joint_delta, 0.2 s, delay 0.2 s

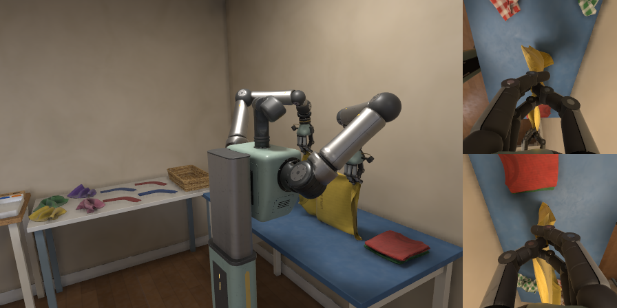R joints 142 28 -119 115 -69 33 -5, 482 -132 1133, 12 0 -99, -99 4 -12, 0, tips 0 1 141, 23 -5 141, 0 16 149, -23 -4 142. L joints 154 29 -124 107 -75 46 -22, 478 173 1228, 11 0 -99, 99 -3 11, 0, tips 0 -4 140, 23 6 141, 0 -17 150, -23 6 141. Torso joints 722. Base. Camera -672 -986 1559, 50 84 -21, 86 -51 -5

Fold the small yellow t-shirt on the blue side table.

R456508506541507517534501t500513492i500500500m500479492r500499499 L466525513557498531531500t500489493i500501500m500525490r500501500 B500500500
